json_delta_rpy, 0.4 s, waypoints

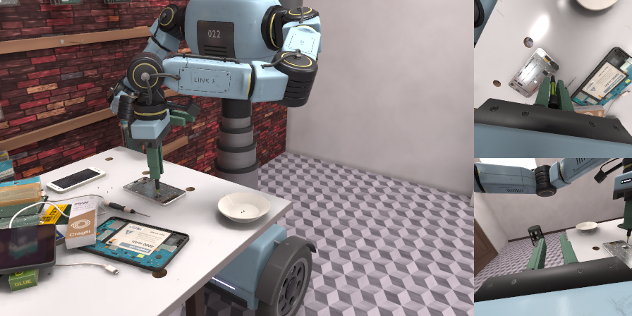R 325 70 118, -5 100 1, 100 5 -1, 28. L 536 178 79, -1 0 -100, 86 51 -1, 14. Camera 1041 752 427, -75 -54 -39, -58 81 0

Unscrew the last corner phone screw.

{"right": {"position": {"x": 0.0, "y": -0.4, "z": 1.1}, "rotation": {"roll": 0.1, "pitch": 0.0, "yaw": 0.0}}, "left": {"position": {"x": -0.1, "y": 0.4, "z": 0.0}, "rotation": {"roll": -0.4, "pitch": -0.4, "yaw": -53.8}, "grip": 0.00}}
